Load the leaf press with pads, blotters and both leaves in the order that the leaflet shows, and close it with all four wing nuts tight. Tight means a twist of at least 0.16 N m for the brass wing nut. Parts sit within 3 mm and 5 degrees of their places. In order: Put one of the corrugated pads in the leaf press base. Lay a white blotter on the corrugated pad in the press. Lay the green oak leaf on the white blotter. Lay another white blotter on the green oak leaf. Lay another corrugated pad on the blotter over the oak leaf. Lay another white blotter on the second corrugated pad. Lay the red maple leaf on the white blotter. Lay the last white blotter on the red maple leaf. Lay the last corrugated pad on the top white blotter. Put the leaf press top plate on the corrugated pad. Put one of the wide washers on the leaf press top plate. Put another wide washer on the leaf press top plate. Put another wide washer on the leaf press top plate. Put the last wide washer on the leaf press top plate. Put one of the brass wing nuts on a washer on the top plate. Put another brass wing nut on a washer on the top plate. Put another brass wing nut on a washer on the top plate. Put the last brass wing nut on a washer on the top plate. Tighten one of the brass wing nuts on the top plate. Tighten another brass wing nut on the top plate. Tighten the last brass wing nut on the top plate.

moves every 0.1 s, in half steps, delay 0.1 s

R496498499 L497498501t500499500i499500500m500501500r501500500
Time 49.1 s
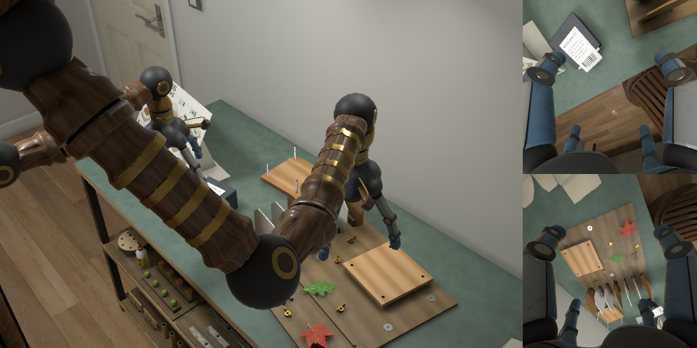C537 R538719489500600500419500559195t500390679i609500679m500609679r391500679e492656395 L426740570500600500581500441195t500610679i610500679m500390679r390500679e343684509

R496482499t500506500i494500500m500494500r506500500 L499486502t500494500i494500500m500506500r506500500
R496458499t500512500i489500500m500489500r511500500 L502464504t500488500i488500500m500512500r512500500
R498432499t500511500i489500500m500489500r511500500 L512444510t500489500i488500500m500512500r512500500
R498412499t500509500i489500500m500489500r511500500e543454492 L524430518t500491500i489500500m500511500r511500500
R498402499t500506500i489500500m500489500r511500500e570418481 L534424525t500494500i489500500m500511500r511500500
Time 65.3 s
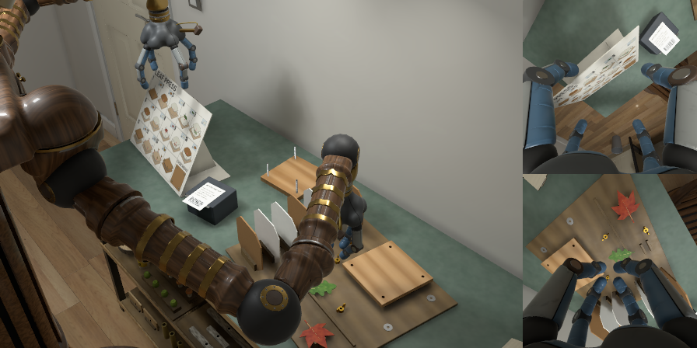C537 R533753504500600500436500576026t500477679i523500679m500523679r477500679e492696408 L418709656500600500565500424151t500585679i585500679m500415679r415500679e315648669

R496546501e502546505 L498544499e506546500
R498542499e502544505 L496542499e506546502
R498536499e502540505 L496538499e506542502
R498534499e502536505 L498536499e506538500
R498534499e504536506 L498534499e506538500
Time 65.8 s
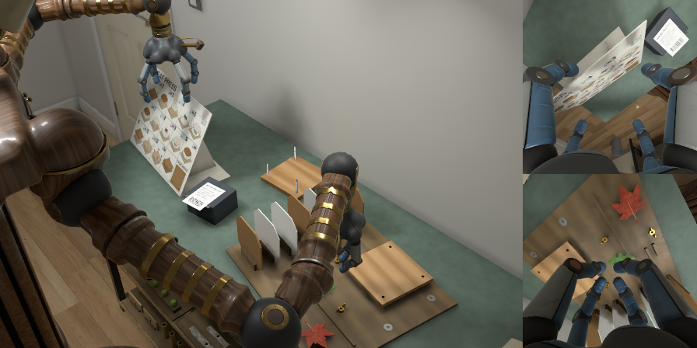C537 R533765504500600500436500576026t500477679i523500679m500523679r477500679e492708408 L418721656500600500565500424151t500585679i585500679m500415679r415500679e315660669

R498530499e505536504 L498530499e506536500
R498522499e507530505 L498522499e506530500
R498510499 L496512499e506518500
hold
hold
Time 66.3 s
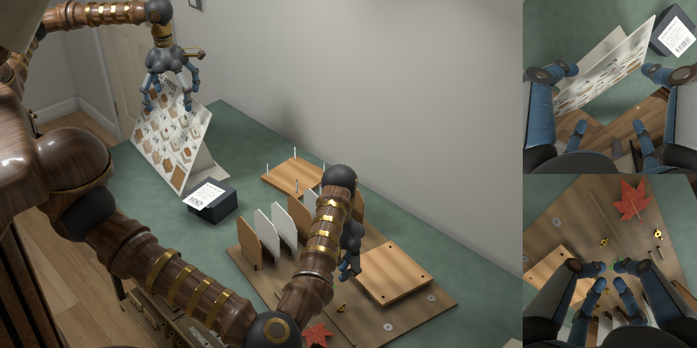C537 R533772504500600500436500576026t500477679i523500679m500523679r477500679e493716408 L418728656500600500565500424151t500585679i585500679m500415679r415500679e315667668

L498502499
hold
hold
R481494506507494505500 L512478496500508500500t500504500i505500500m500495500r495500500
R461486510516486508500 L530456492500518500500t500510500i510500500m500490500r490500500
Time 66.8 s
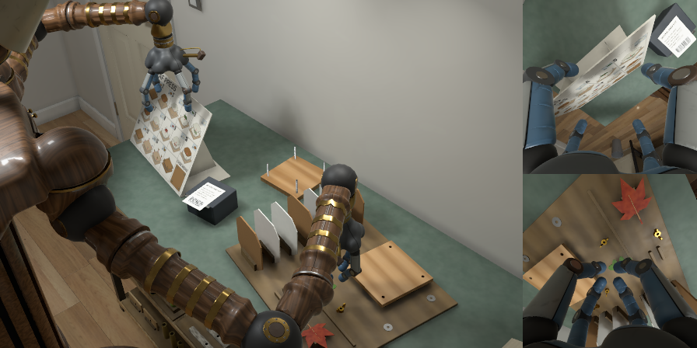C537 R533772504500600500436500576026t500477679i523500679m500523679r477500679e493715408 L418728656500600500565500424151t500585679i585500679m500415679r415500679e315667668

R447480513524480510500 L556446486500526500500t500516500i515500500m500485500r485500500
R437476516530476512500 L575446480500530500500i512500500m500488500r488500500
R432474519531476513500 L588456478500532500500t500508500e601476491
R431476521534476512500 L595470478500532500500e605482486
R429478522535474510500 L597484477501532498500t500499500e603494483
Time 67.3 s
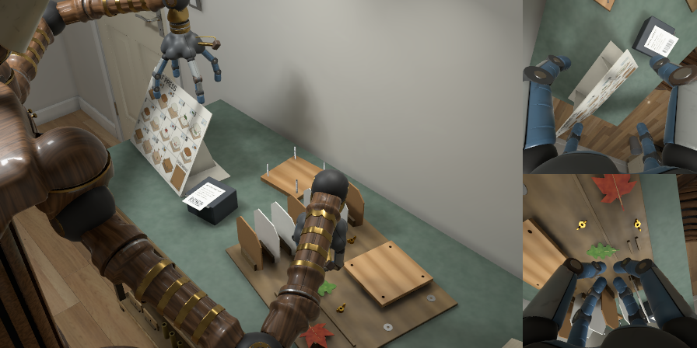C537 R519767509489597521424478561026t500477679i523500679m500523679r477500679e485723402 L435715652499600499544500410183t500602679i601500679m500399679r399500679e333662668

R429478522535476510500 L598494475501532498500t500499500
R428480524535476508500 L597506477503532499500t500499500
R429486526538476507500e447564494 L596516479503532499500
R430492531539478505500 L595526478501532496500
R434496532537480504500 L593534477501532496500e586520466
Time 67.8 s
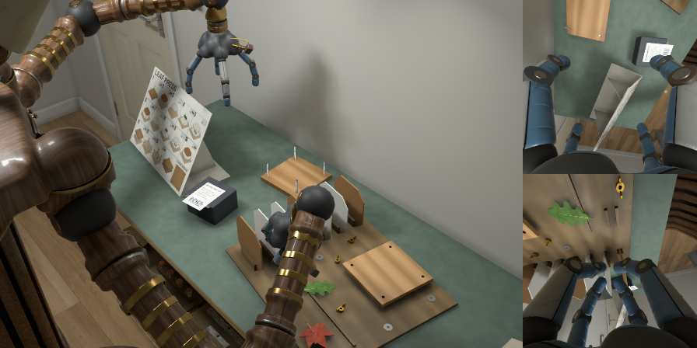C537 R500761516474585546415457531026t500477679i523500679m500523679r477500679e471739397 L463715646498600499515500401184t500602679i602500679m500398679r398500679e362662661

R445502530530484504500 L588544480501532496500
R464508524522490503500 L585552481501532496500
R481506512512494502500 L578562483501530498500
R492500504 L574568483503532499500
L569574486503532497500e566538457
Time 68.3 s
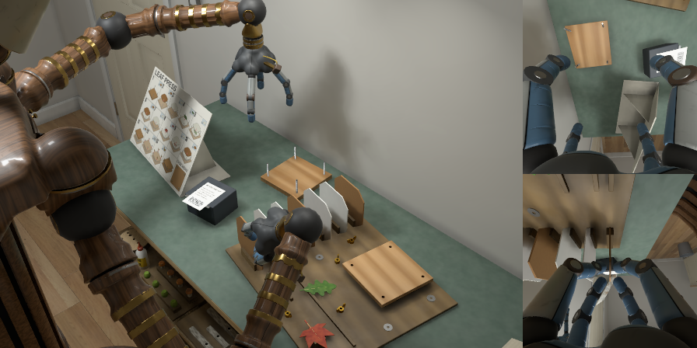C537 R488762523465571562414450509026t500477679i523500679m500523679r477500679e459754400 L487727641499600499484499401184t500602679i602500679m500398679r398500679e385670651

L562580486501532496500e557540458
L553584487501532496500e554546460
L548590489501532496500e548548460
L541594491501532496500
L534598493501532496500
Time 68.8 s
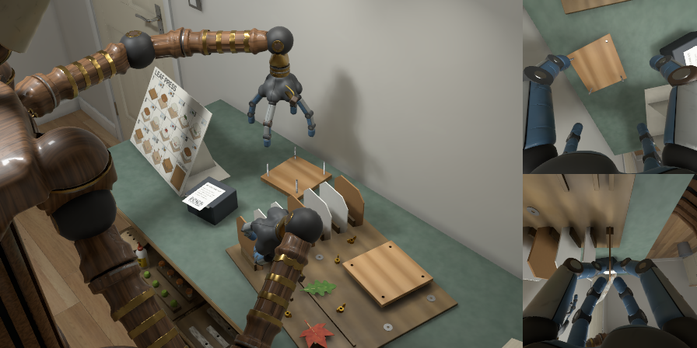C537 R488762523465571562414450509026t500477679i523500679m500523679r477500679e459753400 L505749637499600499454499411184t500602679i602500679m500398679r398500679e401680640

L527600495501532496500
L522598497501530498500
L515580499501524498500e525540464
L507558498503518497500
L500530500503510497500
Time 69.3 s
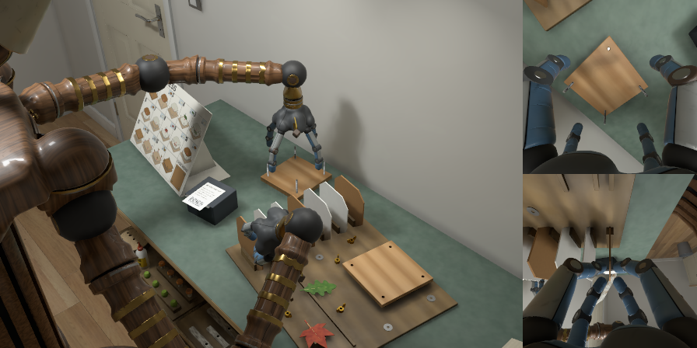C537 R488762523465571562414450509026t500477679i523500679m500523679r477500679e459754400 L513774635499600499431498427184t500602679i602500679m500398679r398500679e409694630

hold
hold
hold
hold
hold
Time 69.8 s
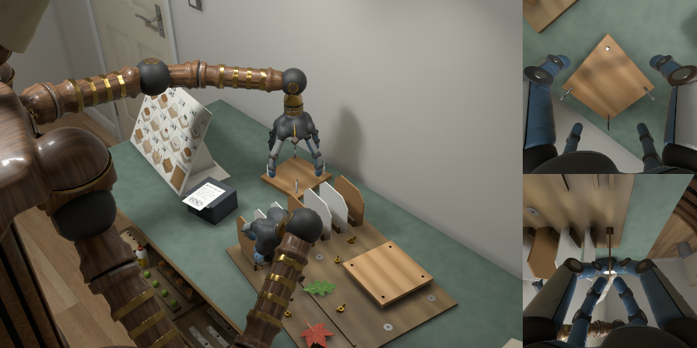C537 R488762523465571562414450509026t500477679i523500679m500523679r477500679e459754400 L514778635500600500428500431184t500602679i602500679m500398679r398500679e409696630

hold
R497500501
hold
R498500499
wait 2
R497498501
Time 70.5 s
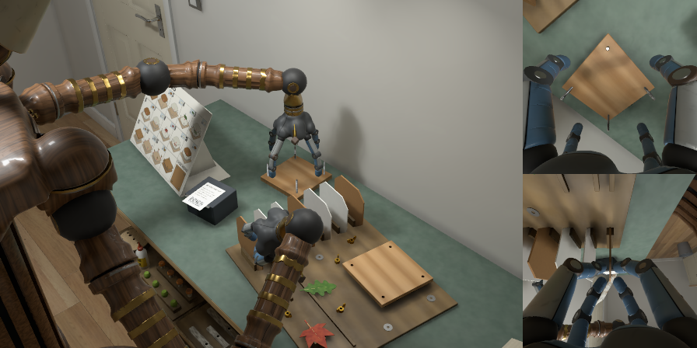C537 R488762523465571562414450508026t500477679i523500679m500523679r477500679e459754400 L514778635500600500428500430184t500602679i602500679m500398679r398500679e409696630

R493504508 L498504499
R486516521 L498512499
R482524528 L499526502
R483524526 L499542504
R486520521 L499552502
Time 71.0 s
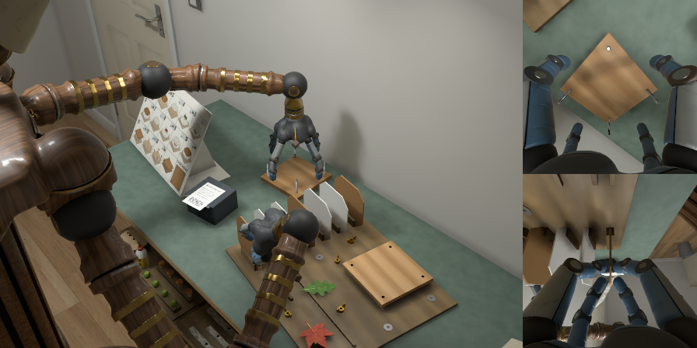C537 R485766527465570562414450508026t500477679i523500679m500523679r477500679e459756402 L514783635500600500428500431184t500602679i602500679m500398679r398500679e410698629

R488516515 L499548502
R491510507t500506500i495500500m500494500r505500500 L498538499
R495502502 L498526499
Rt500506500i494500500m500494500r506500500 L496518499
Rt500506499i494500499m500494499r506500499 L496514499
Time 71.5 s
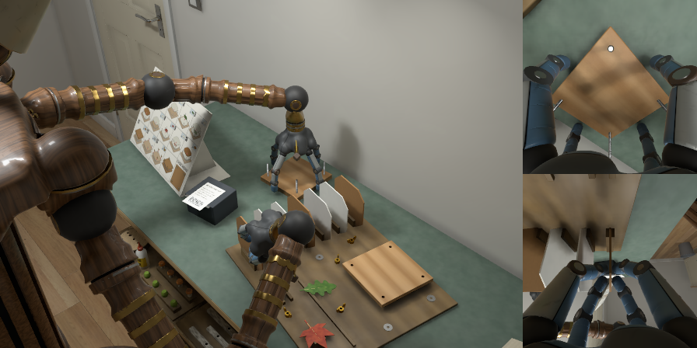C537 R484769530465570562414450508016t500482679i519500679m500518679r481500679e458759404 L515794636500600500428500430184t500602679i602500679m500398679r398500679e412704624

Rt500506500i494500500m500494500r506500500 L496508501
Rt500506500i494500500m500494500r506500500
Rt500501499i498500499m500498499r501500499
Rt500504497i494499496m500493495r505500496
Rt500507495i490499493m499489493r509500494 Lt500494500i495500500m500505500r505500500
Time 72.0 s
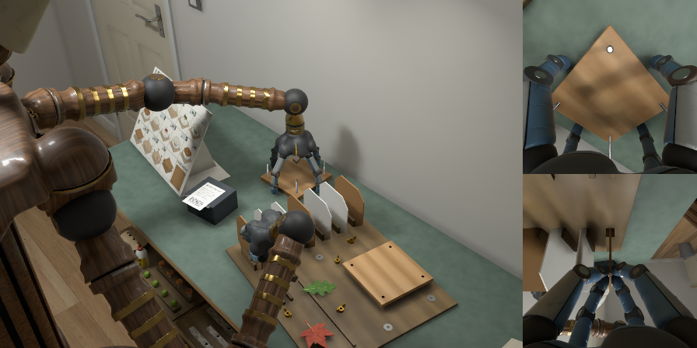C537 R484769530465571562414450508009t500486680i515501680m501515680r486500680e458758404 L514796636500600500428500430184t500602679i602500679m500398679r398500679e412706624

Rt500509494i487499492m499487492r512501493 Lt500489500i490500500m500510500r510500500
Rt500509495i488499493m499488493r511501494 Lt500498501i497500501m500503501r503500501
Ri489499494 Lt500496501i493500501m500507501r507500501
Rt500508496 Lt500493501i488500502m500511502r511500502
Ri489498494
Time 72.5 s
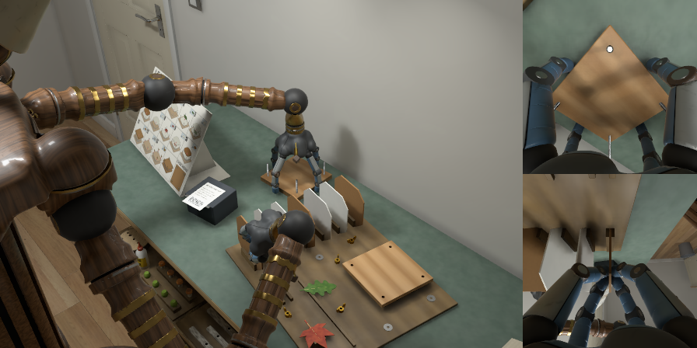C537 R484769530465571562414450508006t500487678i513501678m501513678r487499678e458759404 L515796636500600500428500430168t500594680i594500680m500406680r406500680e412706624

Lt500493500i488500501m500511501r510500501
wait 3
L494500498
L491500495e503496497
Ri489497494m498489494r509502495 L486500491
L481500487
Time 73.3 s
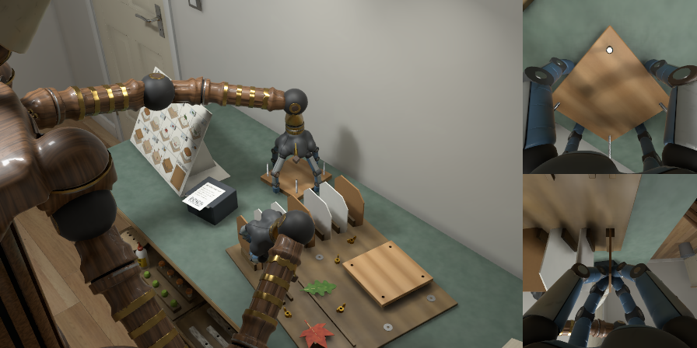C537 R484769530465571562414450508006t500487679i513501678m501513678r487499678e458759404 L514796635500600501428500431165t500592679i593499680m500407680r408499680e411705625

L474500483
L473500480
L473500480
L475500481
L480500485
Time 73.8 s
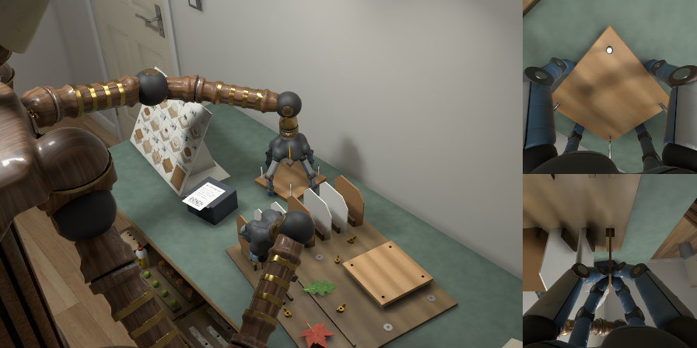C537 R484769530465571562414450508006t500487679i513501678m501513678r487499678e458759404 L509796631500600501428501430165t500592679i593499680m500407680r408499680e406705632

L484500490
L489500494t500497501i495501501m501505501r505500501
Lt500499500i499500500m499500500r500501500
Lt500501500i501500500m500499500r499500500
Lt500502500i502500500m500499500r498500500
L496500499t500503500i502500500m500498500r498500500
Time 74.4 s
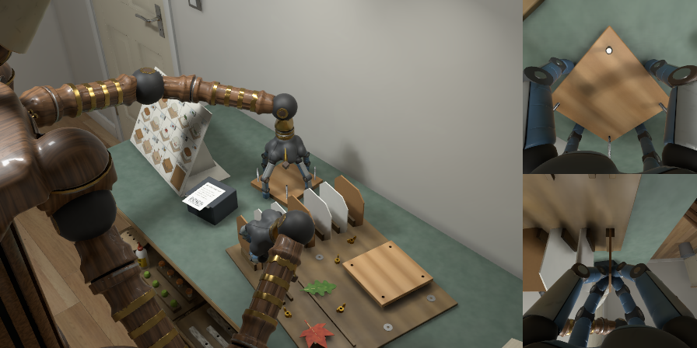C537 R484769530465571562414450508006t500487679i513501678m501513678r487499678e458759404 L506796629500600500428500431168t500593679i594499679m500405680r407499680e403705634

Lt500503500i503500500m500498500r497500500
Ri489496494m497489494r509503495
Li503501500r497501500
Lm500501500
hold
Lr499500500
hold
Li500500501m500501501
Lm500502501
hold
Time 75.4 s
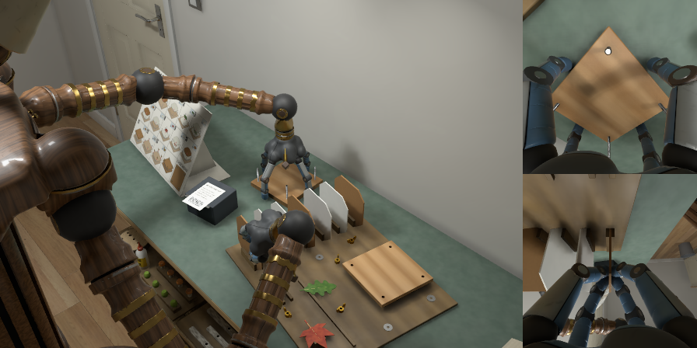C537 R484769530465571562414450509006t500487679i513500678m501513678r487500678e458759404 L506796629500600500428500430173t500597679i598499680m500404680r403500680e403706634

R497492501 L498492499r502500500
R497478501e518486498 L498482499
R498460499 L498466499i499500499e507480498
R498442499 L496450499e506472502
R496448501t501509495i489495494m496489494 L492434497493512495500t500495500i499501499m500496499r502500499e490474518
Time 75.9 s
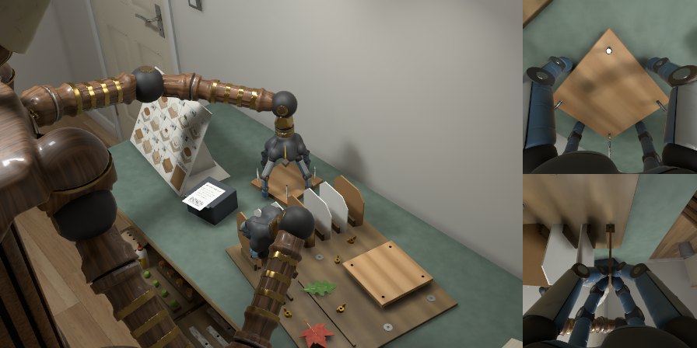C537 R484765530465571561414450509006t500487679i513500678m501513678r487500678e461756403 L506792628500600500428500430172t500597679i598499680m500405680r404500680e403703635

R496474501 L486424491479532486500t500489499i494501499r508500499e463484540
R500478517494512511500 L477420486471544479500i490500499r509500499e444494552
R511456546484532526500 L474420483471548475500t500499500i490500500m500497499r504500500e438504550
R521444573478546539500 L472422477471548473500t500502500i495500500r503500500e441514543
R525452587475552546500 L469424472472546471500e438524538
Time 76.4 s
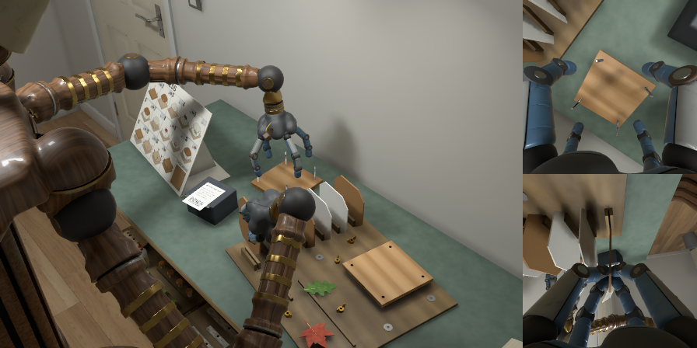C537 R485754534466571561421443521006t500487679i513500678m500513678r487500678e470749406 L503773624511598482411502454166t500587679i588500679m500401679r412500679e391699647

R528462595475554546500 L469426468473546467500t500499500i499500500e438528533
R527468598476554545500 L466428465475546464500t500497500e440536528
R528472601478554545500 L464428462476544460500e444544521
R528478601478554545500 L464432458478542459500t500499500i495500500m500505501r505500500
R531482600475554546500 L468440459480536461500t500502500i499500500m500501500r501500500
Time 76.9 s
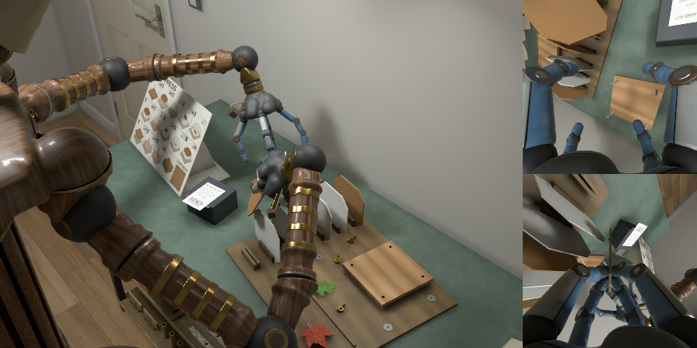C537 R493744560465571561472430565006t500487679i513500678m500513678r487500678e493736425 L495752615527584454404527493167t500587679i586500679m500400679r414500679e373706656

R530484602475556546500e548460587 L476456464484528467500t500499500i501500500m500506500
R527486592478550539500e539460575 L485474476491518478500i502500500m500510499
R520488570483540530500t501509495i489494494r508504496 L492488487495508490500m500511500
R513490543491526520500 Li497500500m500500501r503500500
R507494517497512508500 Lt500495500i492500500m500503501r508500500
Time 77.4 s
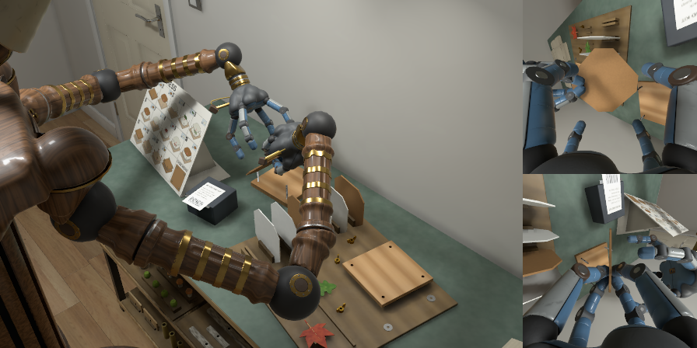C537 R500740585464571561530448580006t500487679i513500678m500513678r487500678e504725447 L491742606535571439414550509155t500586679i585500679m500411679r415500679e365716657

R501498503 Lt500501500i499500500m500501500r500501500
Lt500498501i497500501m500509500r503500501
Lt500502500i505500500m500503499r495500500
Lt500501500
hold
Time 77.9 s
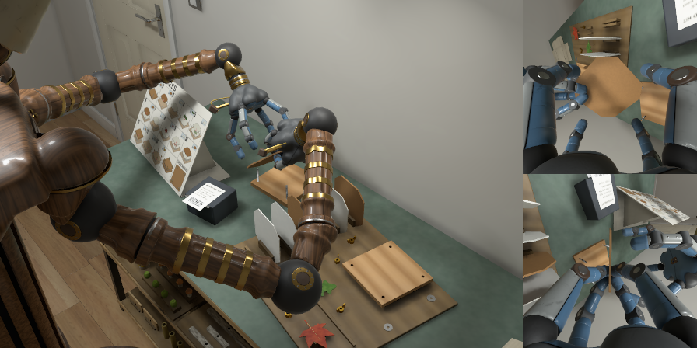C537 R501739588465571561536450578006t500487679i513500678m500513679r487500678e505725449 L491742606535571439414550509149t500584679i582500679m500416679r419500679e365716657

hold
Lr499500500
hold
L498498499
L501498498
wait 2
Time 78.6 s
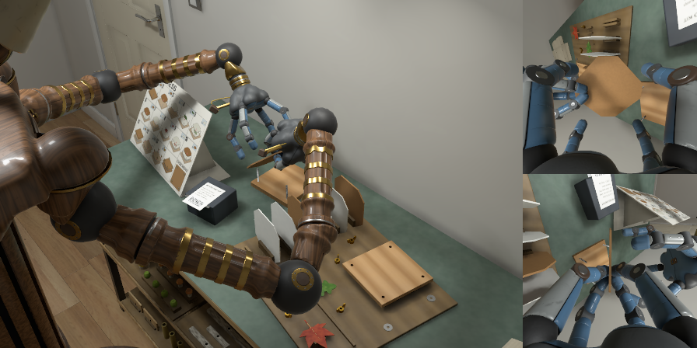C537 R501739588465571562536450578006t500487679i513500678m500513679r487500678e505725449 L491742606535571439414550509151t500586679i585500679m500415679r415500679e365716657

hold
L510514482
L522528467499502502500
L522530467e527508484
L512520477
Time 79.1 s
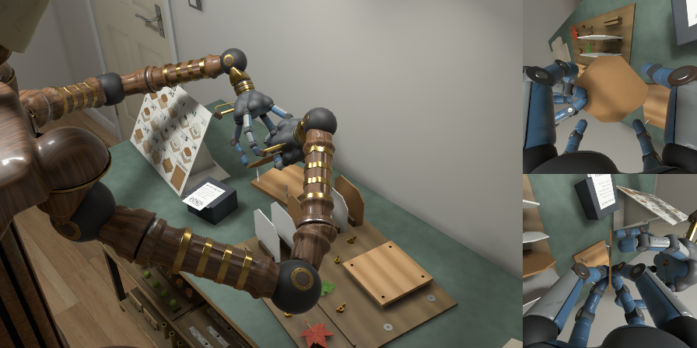C537 R501739588465571562536450578006t500487679i513500678m500513679r487500678e505725448 L494746602533571438414549510151t500586679i585500679m500415679r415500679e368718655

L503514486
L501508492
L499502496
hold
Lt500497500i498500500m500503500r502500500
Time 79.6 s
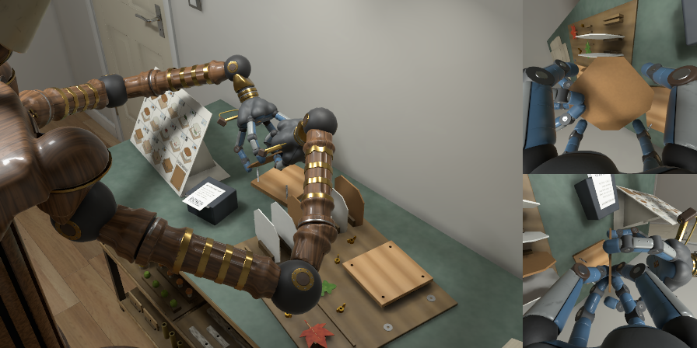C537 R501739588465571562536450578006t500487679i513500678m500513679r487500678e505725449 L496749599534571438413549510151t500586679i585500679m500415679r415500679e370719654

Lt500491500i492500500m500509500r508500500
Lt500496500i499500500m500501500r501500500
Lt500497500i495500500m500505500r505500500
Lt500498500i496500500m500504500r504500500
Lt500497500i494500500m500506500r505500500
Lt500495500i494500500m500506500r505500500
Lt500495500i494500500r505500500
Lt500495500
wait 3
Rt500505497i494497497m498495497r504502498
Rt500499500i499500500m500499500r501500500
Ri501500500m500501500r499500500
Rt500498500i502500500m500502500r498500500
Ri502499499m499502499r497501499
